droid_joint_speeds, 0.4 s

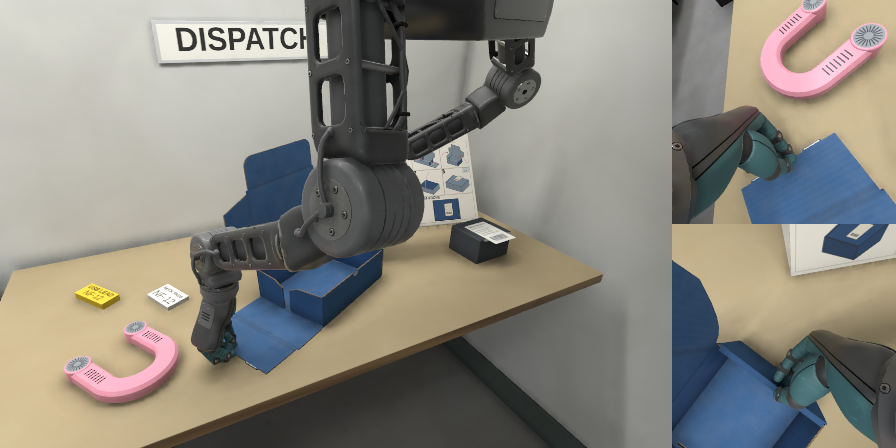R joints -6 42 -50 100 30 -49 130, 271 -135 82, 1 79 -62, 13 -61 -78, 8, tips 15 35 125, 24 58 125, 6 59 125, -10 41 66. L joints -21 13 -6 88 3 -67 102, 276 288 20, 2 -50 -87, 4 -87 50, 0, tips 15 -42 124, 24 -49 125, 7 -57 128, -10 -41 60. Torso joints 626. Base. Camera -262 647 577, 55 -72 -43, -79 -61 0

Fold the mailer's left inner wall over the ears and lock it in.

[0.00, -0.01, 0.00, 0.00, -0.01, 0.00, 0.00, 1.00, -0.002, -0.002, -0.002, 0.000, 0.000, 0.000, 0.000, 0.000, 0.000, 0.000, 0.000, 0.000, -0.08, 0.01, 0.04, 0.24, 0.07, -0.15, -0.03, 1.00, 0.000, 0.000, 0.000, 0.000, 0.000, 0.000, 0.000, 0.000, 0.000, 0.000, 0.000, 0.000, 0.000, 0.000, 0.000, 0.000]
